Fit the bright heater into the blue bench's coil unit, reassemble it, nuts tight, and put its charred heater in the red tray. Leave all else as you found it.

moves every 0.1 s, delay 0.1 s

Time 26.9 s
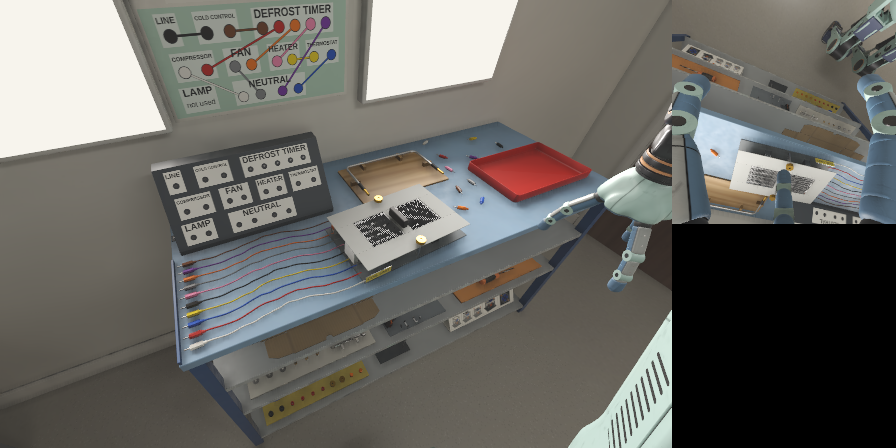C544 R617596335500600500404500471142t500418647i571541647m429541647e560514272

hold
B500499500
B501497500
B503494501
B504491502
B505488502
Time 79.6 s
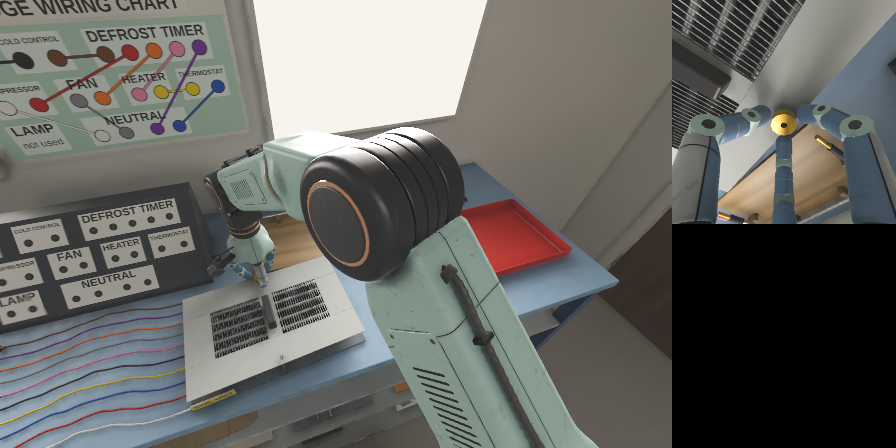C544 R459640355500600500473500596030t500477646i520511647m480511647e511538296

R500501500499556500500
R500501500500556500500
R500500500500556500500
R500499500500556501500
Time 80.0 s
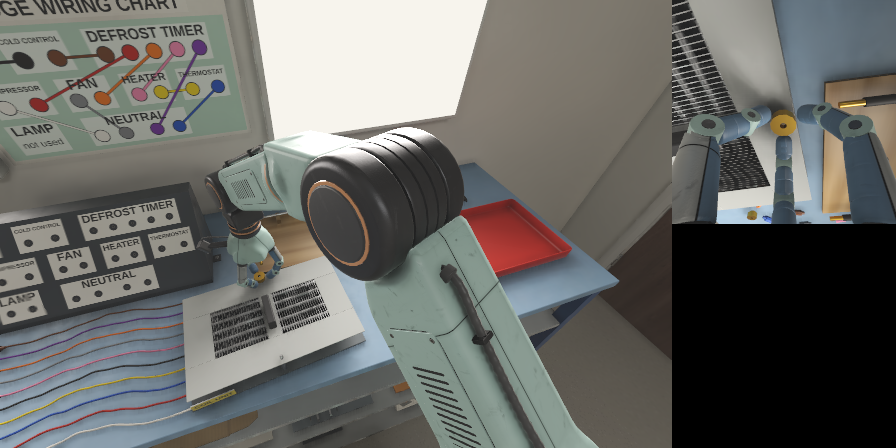C544 R459640355500600500562500578030t500477646i520511647m480511647e511538297

R500500500500557500500
R500500500500555500500
R500500500500556500500
R500500500500557500500
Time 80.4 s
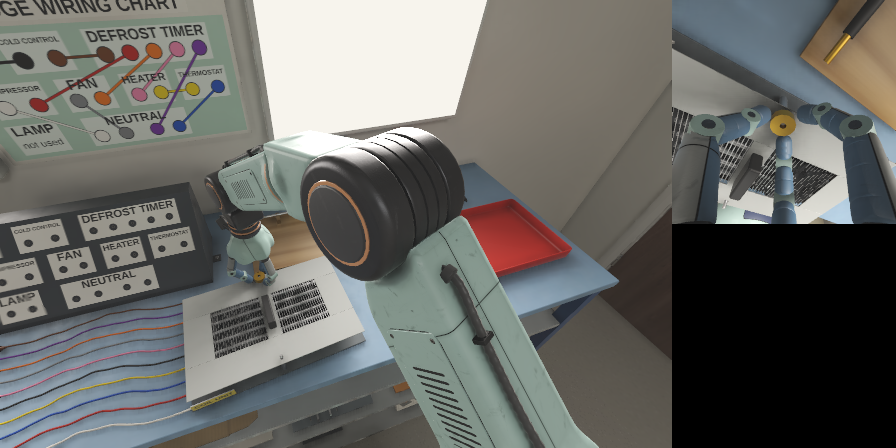C544 R459640355500600500599500517030t500477646i520511647m480511647e511538296

R500500500499557500500
R500500500500552500500
R500500500500533500500
hold
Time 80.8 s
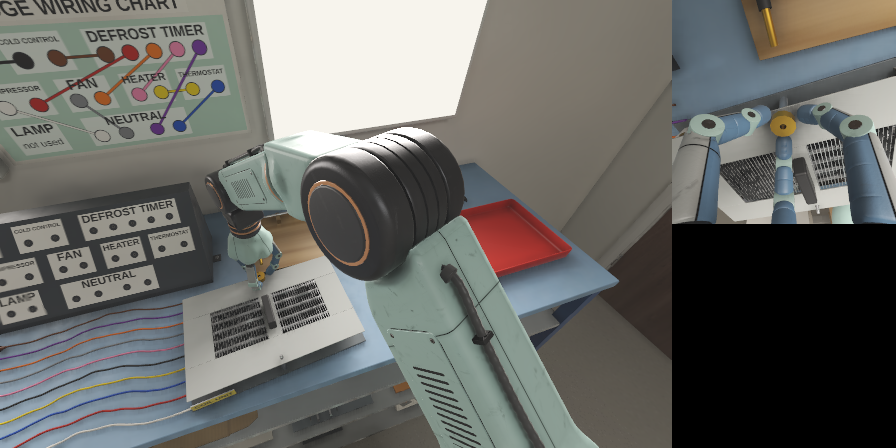C544 R459640355500600500582500443030t500477646i520511647m480511647e511538296

hold
hold
R500500500500499500500t500504501i495498500m505497500
R500500500500497500500
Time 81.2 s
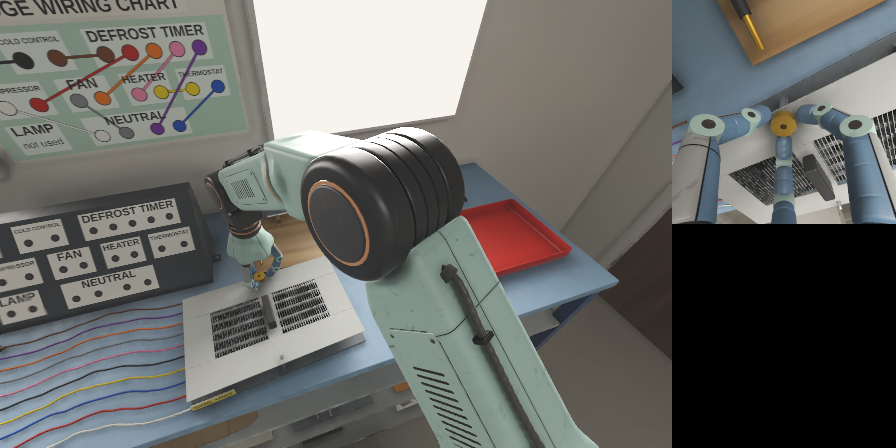C544 R459640355500600500580500440029t500478646i520511647m481511647e511538296

R500500500500492500500t500505500i495497500m505497500
R500500500500484500500t500506500i495497500m501500500
R500500501500466500500t500502500i499499500m503499499
R500500501501450500500t500505498i495496497m508496497
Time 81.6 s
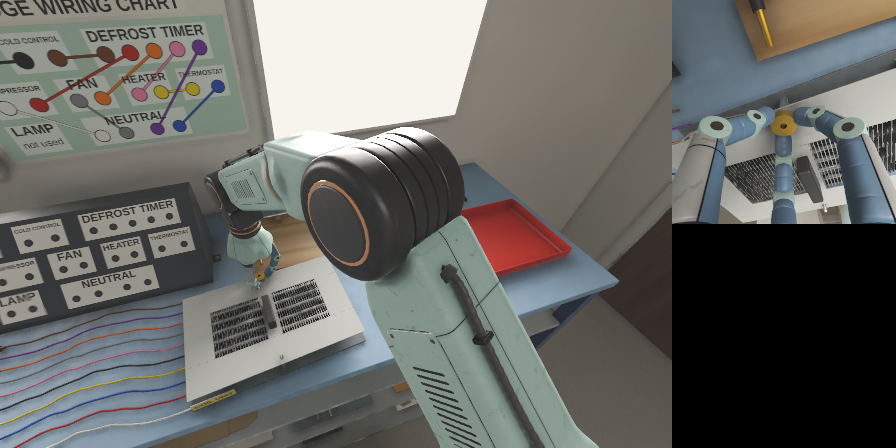C544 R459640355500600500597500474022t500481648i515510647m483510648e511539297

R500501500501441500500t500508496i491493495m512493494
R500500499500440500500t500511495i488492493m515492492
R500500499500441500500t500510495
R501500500500440500500
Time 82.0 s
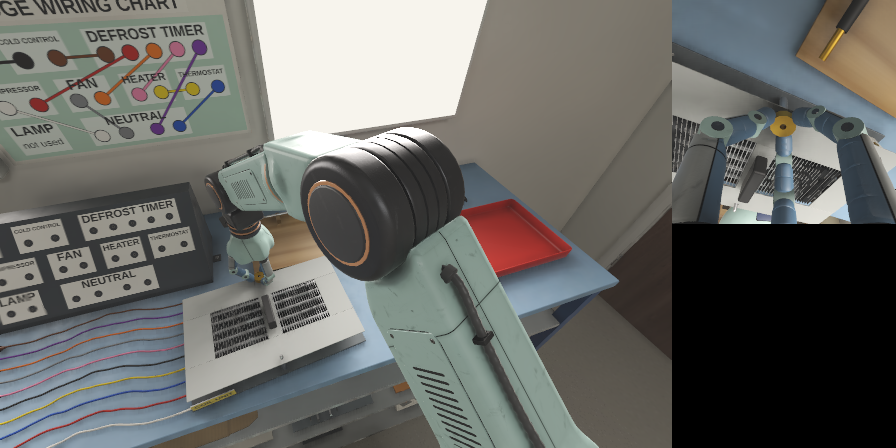C544 R459640355500600500588500548020t500482647i515509647m484509647e511538296

R501499500500440500500
R501499500500440500500
R501499500501441500500
R501499500501440500500
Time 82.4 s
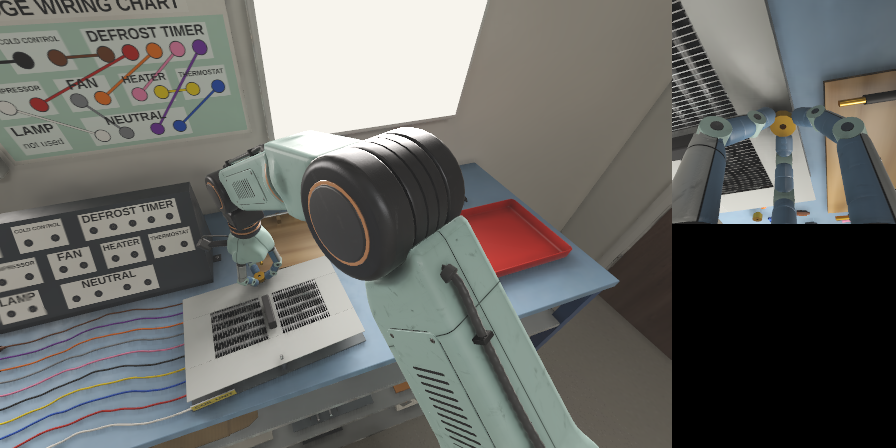C544 R459640355500600500517500599020t500482647i515509647m485509647e511538296

R501499500500440500500
R501499500500440499500i487493493m512492494
R501499500501440499500
R501499500501439500500
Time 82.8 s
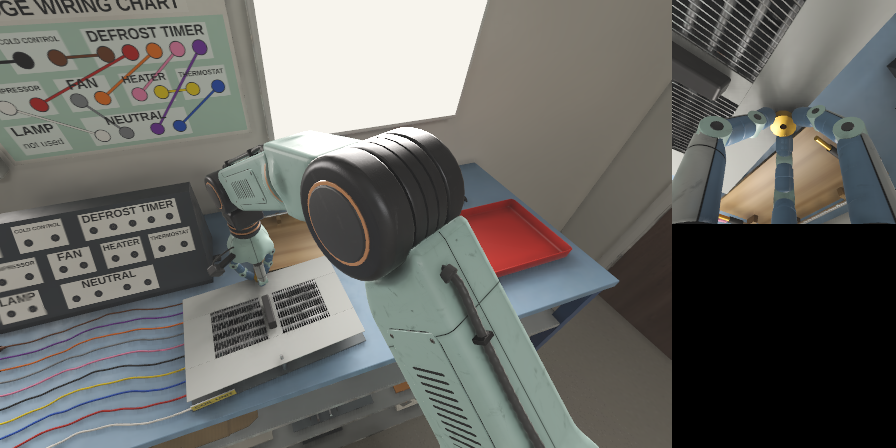C544 R459640355500600500434500576020t500482647i515509647m485509647e511538296

R501499501500440500500
R501499501500441500500
R501499501501440500500
R501499501501440500500
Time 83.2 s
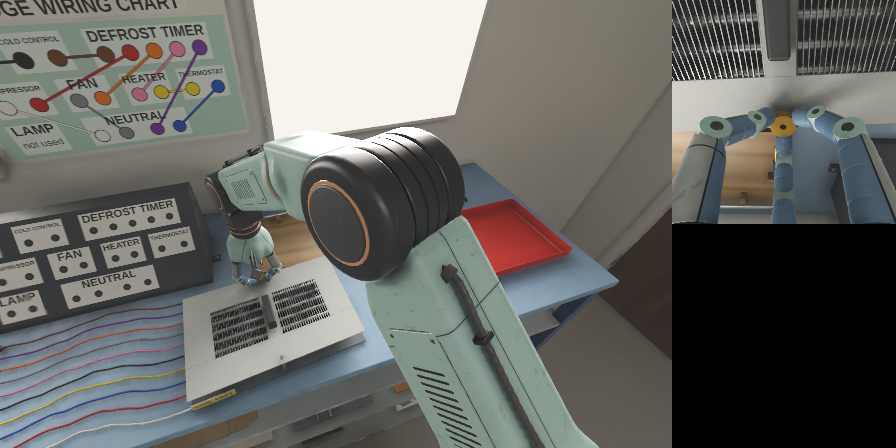C544 R459640355500600500400500496020t500482647i515509647m484509647e511538296

R501499502501441500500
R501499502501440500500
R500499501501440500500
R500499501501441499500
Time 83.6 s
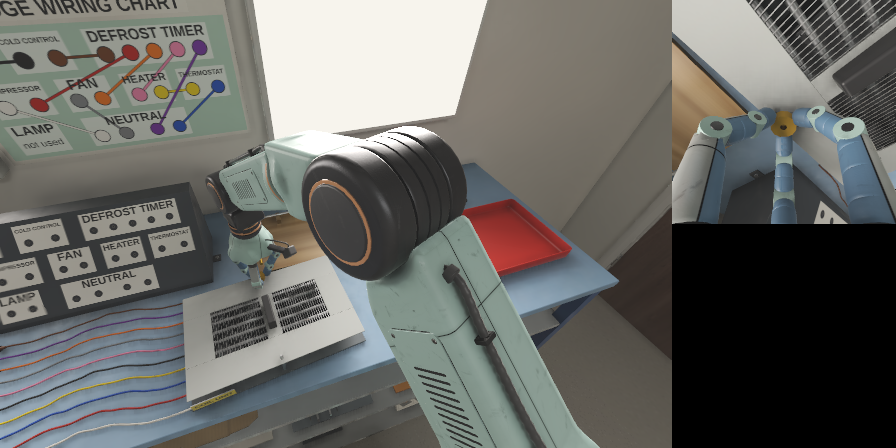C544 R459640355500600500440500420020t500482646i515509646m484509647e511538296

R500499501501441499500
R500499501500441500500
R500499501500440500500
R499499501501444500500
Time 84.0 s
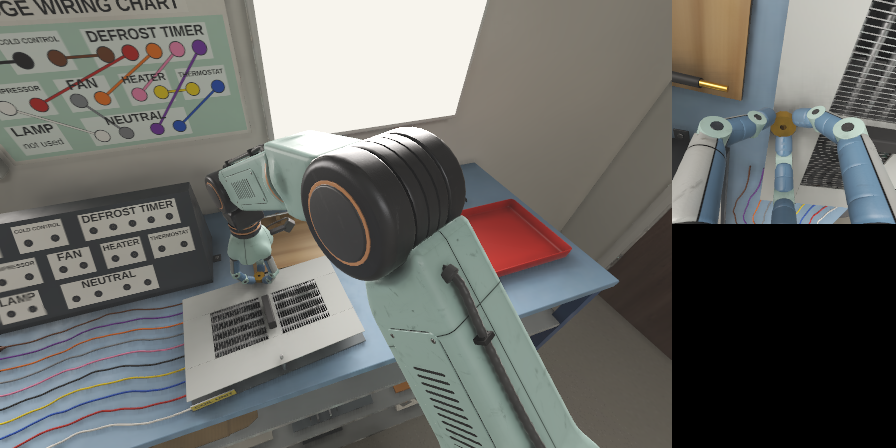C544 R460640355500600500524500403020t500482646i514509646m484509647e511538296

R499499500501465500500
R500499500500488500500
hold
Rt500508496i490493494m511493494
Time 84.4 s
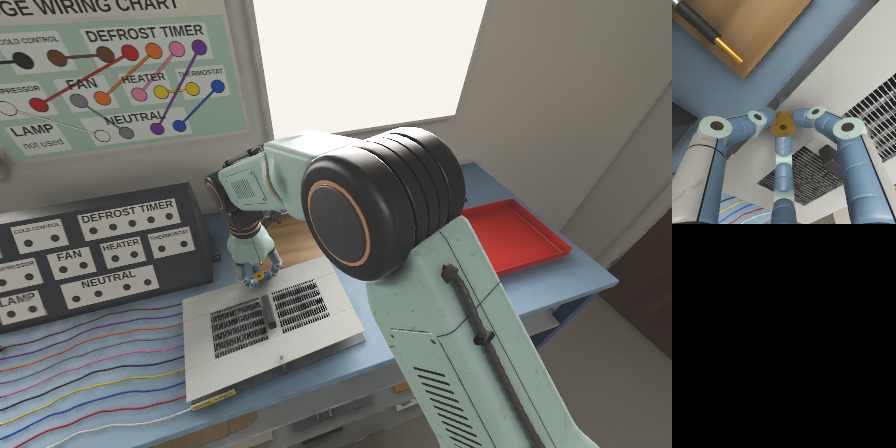C544 R460640355500600500553500415020t500482646i515509646m484509647e511538296

Rt500505498i494496497m507496497
R499499500500503500500t500502499i498499499m503498499
R499499500500509500500t500499500i501501500m499501500
R500500500500527500500t500497500i502501500m497501500
R500500500500545500500t500495500i503502500m496502500
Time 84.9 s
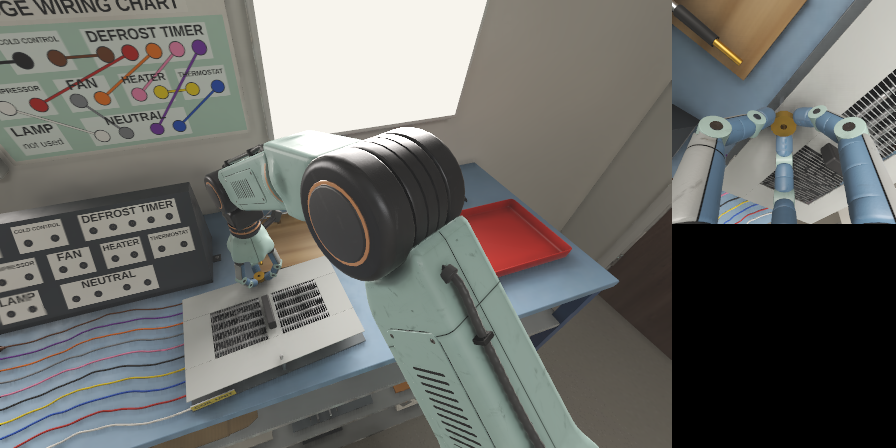C544 R459640355500600500543500410023t500481647i517510647m483511648e511538296

R500500500500554500500
R500500500500556500500t500498500m497501500
R500501500500556500500i502501500m499500500
R500501500499556501500i501500500m500500499
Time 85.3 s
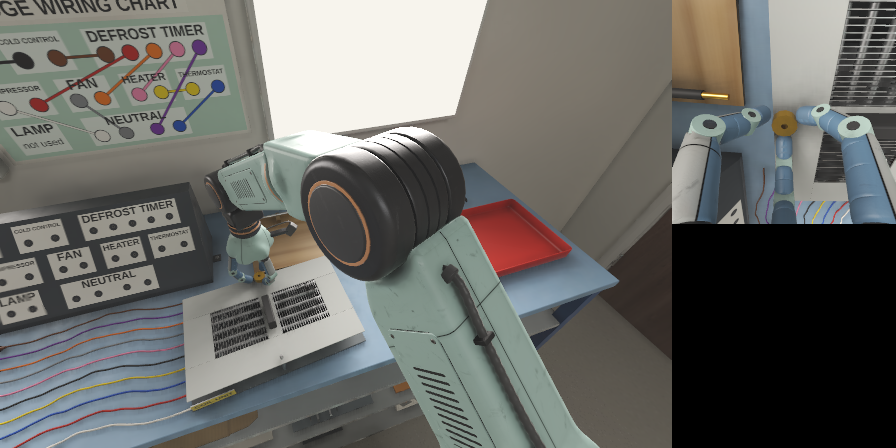C544 R459640355500600500465500406031t500477647i519512647m479512647e511538296

R500500500499556501500i501500500
R500500500500557500500
R500500500500556500500
R500500500499556500500
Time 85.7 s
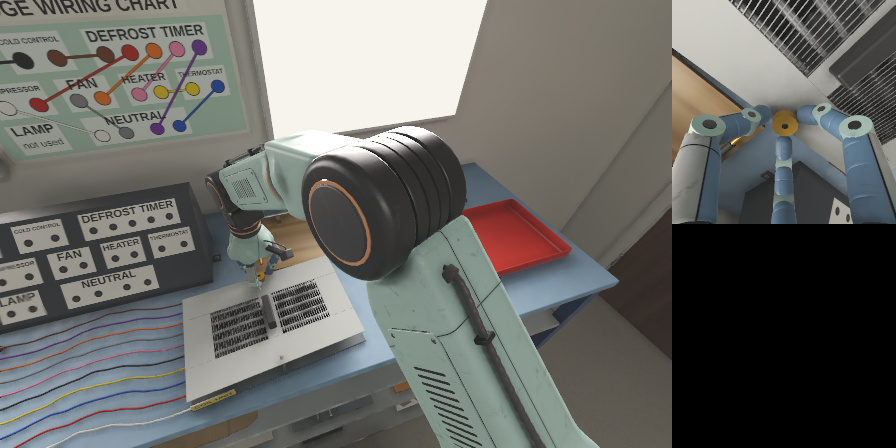C544 R459640355500600500404500472031t500477647i520512647m480512647e511538296

R500500500499557500500
R500500500499557500500
R500500500500556500500
R500500500500556500500
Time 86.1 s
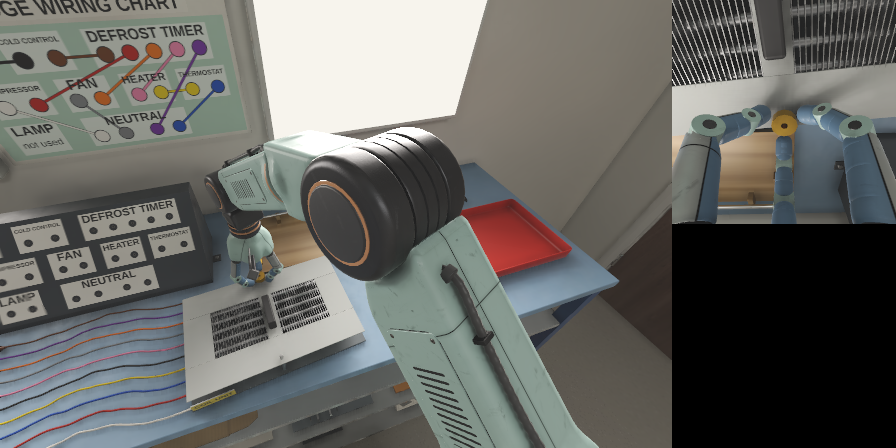C544 R459640355500600500410500544031t500477647i520512647m480512647e511538296

R500500500500556500500
R500500500500556500500
R500500500500556501500
R500500500499556501500
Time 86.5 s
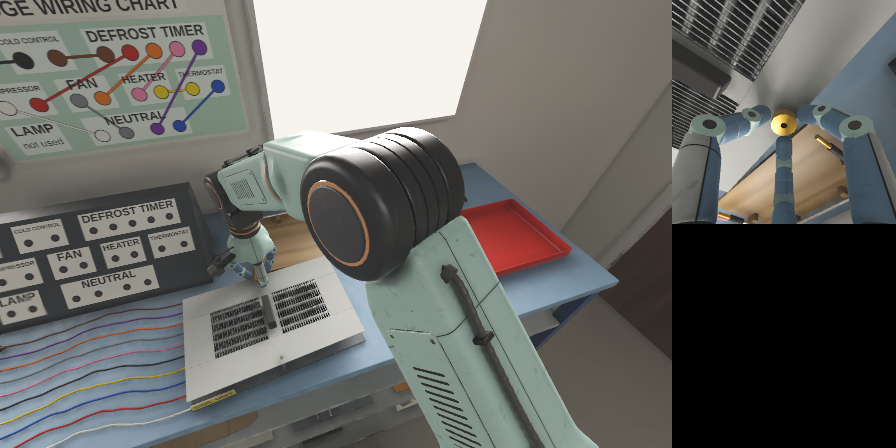C544 R459640355500600500473500596031t500477647i520512647m480512647e511538296

R501500500499556500500
R500501500500556500500
R500500500500556500500
R500500500500556500500
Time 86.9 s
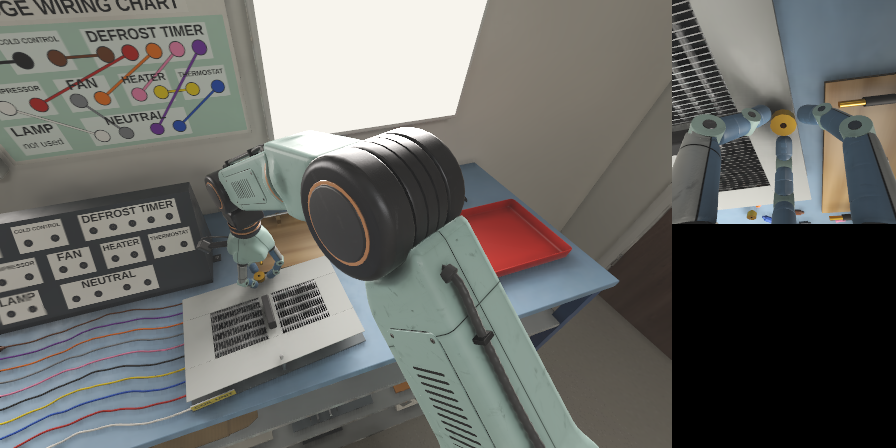C544 R459640355500600500554500584031t500477647i520512647m480512647e511538296

R500500500500556500500
R500500500500556500500
R500500500500556501500
R500500500500556501500
